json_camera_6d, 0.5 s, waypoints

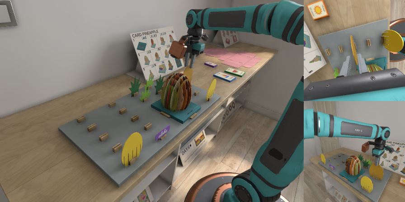R 194 -189 983, -6 84 54, 75 39 -53, 20. Camera 520, 6 -84 -53
{"arm": {"position": [0.194, -0.189, 0.983], "rotation": [0.659, -0.368, 0.656, 0.749, 0.395, -0.532], "gripper": 0.020}}

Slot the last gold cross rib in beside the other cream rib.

{"arm": {"position": [0.195, -0.199, 0.976], "rotation": [0.659, -0.368, 0.656, 0.750, 0.394, -0.532], "gripper": 0.000}}
